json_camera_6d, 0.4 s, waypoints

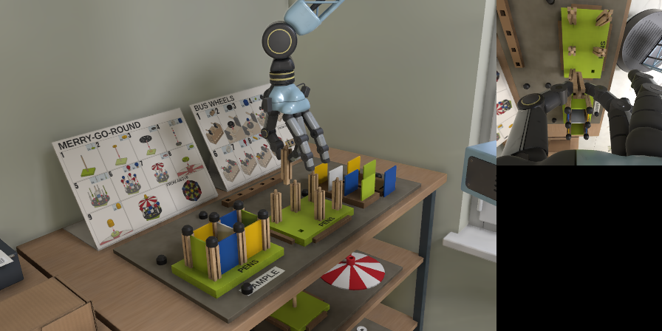R 97 -32 1205, 9 94 34, 71 18 -68, 12, tips 0 -20 174, 30 95 176, 0 15 177, -30 94 176. Camera 627, -5 -93 -36
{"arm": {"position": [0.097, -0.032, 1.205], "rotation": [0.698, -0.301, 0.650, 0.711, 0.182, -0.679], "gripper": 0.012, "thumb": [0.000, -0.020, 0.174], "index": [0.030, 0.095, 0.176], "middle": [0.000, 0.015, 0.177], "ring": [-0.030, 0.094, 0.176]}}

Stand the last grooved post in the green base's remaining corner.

{"arm": {"position": [0.124, 0.040, 1.171], "rotation": [0.697, -0.299, 0.652, 0.711, 0.171, -0.682], "gripper": 0.000, "thumb": [0.000, 0.012, 0.159], "index": [0.030, 0.094, 0.176], "middle": [0.000, -0.031, 0.147], "ring": [-0.030, 0.094, 0.176]}}
